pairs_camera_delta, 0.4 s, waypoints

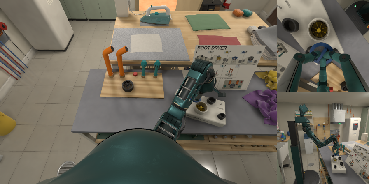R 316 22 694, -2 56 83, -98 16 -13, 7, tips 0 -15 152, 9 5 150, -9 5 150. Base. Camera 1535, 0 -55 -84

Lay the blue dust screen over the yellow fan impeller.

position x=+48 y=+42 z=-9 rotation rx=+0.4 ry=+0.2 rz=-1.8 grip=-7 thumb thumb_x=+0 thumb_y=+8 thumb_z=-4 index index_x=-5 index_y=-3 index_z=-3 middle middle_x=+5 middle_y=-3 middle_z=-3 | base forward=+0 left=+0 turn_left=+0.0
